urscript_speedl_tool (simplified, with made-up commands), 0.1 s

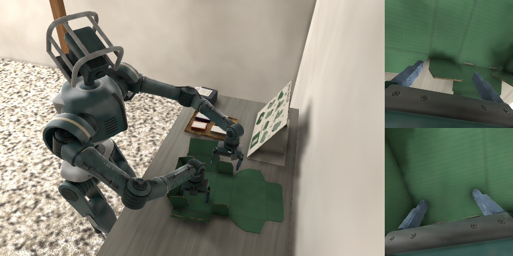R 35 1121 926, 2 100 10, 98 0 -18, 100. L 179 1073 1089, -12 99 2, -98 -12 17, 110. Base. Camera 1136, 1 62 79, 100 -2 0

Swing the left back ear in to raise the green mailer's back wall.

right: speedl(in_tool([0.000, 0.000, 0.000, 0.00, 0.00, 0.00]), a=5)
right: rq_move(23)
left: speedl(in_tool([0.000, 0.064, -0.017, 0.00, 0.00, 0.00]), a=5)
left: rq_move(0)
set_base([0.000, 0.000, 0.00])
